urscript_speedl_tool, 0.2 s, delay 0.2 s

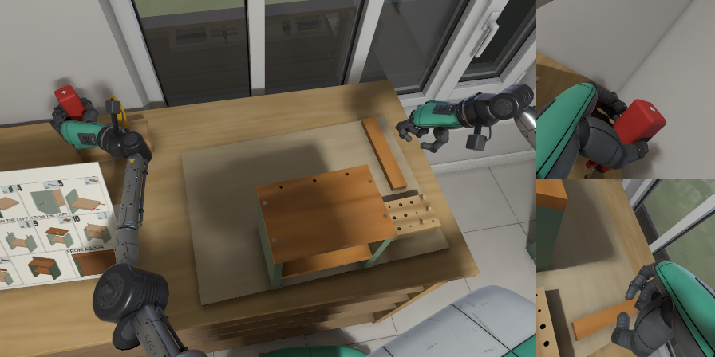R 345 693 494, 0 100 -1, -83 1 55, 10, tips 17 29 106, 18 65 108, 7 43 74, -10 41 66, -21 39 59. L -466 686 592, -45 21 87, 90 13 43, 36, tips 24 -20 125, 20 -72 126, 3 -69 125, -14 -67 121, -27 -64 109. Base. Camera 880, 1 87 50, 100 -1 0

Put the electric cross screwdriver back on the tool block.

speedl(in_tool([0.000, 0.000, 0.000, 0.00, 0.00, 0.00]), a=5) # right
rq_move(229) # right
set_thumb([0.000, 0.000, 0.000]) # right
set_index([0.000, 0.000, 0.000]) # right
set_middle([0.000, 0.000, 0.000]) # right
set_ring([0.000, 0.000, 0.000]) # right
set_little([0.000, 0.000, 0.000]) # right
speedl(in_tool([-0.012, 0.002, 0.002, 0.00, 0.00, 0.00]), a=5) # left
rq_move(195) # left
set_thumb([0.001, 0.070, 0.016]) # left
set_index([0.000, -0.043, 0.010]) # left
set_middle([-0.005, -0.025, 0.007]) # left
set_ring([0.004, -0.005, 0.000]) # left
set_little([0.000, 0.000, 0.000]) # left
set_base([0.000, 0.000, 0.00])
